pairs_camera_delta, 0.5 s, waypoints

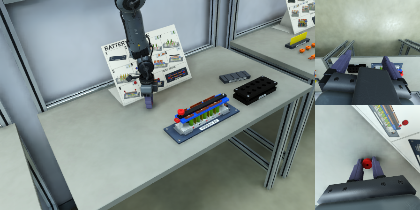R -38 -6 1247, 7 80 59, 12 -60 79, 28. L 529 -108 784, 8 80 59, -93 27 -24, 94. Base. Camera 747, -8 -80 -59

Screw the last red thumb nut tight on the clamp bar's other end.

R: position x=+4 y=-15 z=-12 rotation rx=+0.0 ry=-0.4 rz=-0.3 grip=-27 | base forward=+0 left=+0 turn_left=+0.0
